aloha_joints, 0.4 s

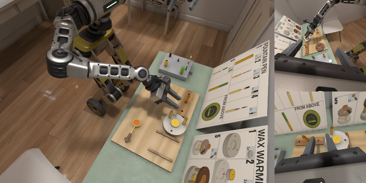R joints 99 49 -112 95 -134 31 60, 635 -206 119, 80 24 -56, 29 -96 0, 34. L joints 58 37 -15 104 -71 90 -54, 429 122 322, 8 -91 -41, -89 12 -43, 110. Torso joints 313. Camera 715 -628 747, -33 48 -82, 81 58 2
[1.015, 0.646, -0.254, 1.810, -1.233, 1.566, -0.939, 1.00, 1.728, 0.858, -1.956, 1.664, -2.341, 0.539, 1.055, 0.31, 0.313]

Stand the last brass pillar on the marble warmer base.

[1.016, 0.646, -0.254, 1.810, -1.233, 1.567, -0.939, 1.00, 1.611, 0.712, -1.898, 1.651, -2.515, 0.603, 1.215, 0.31, 0.312]
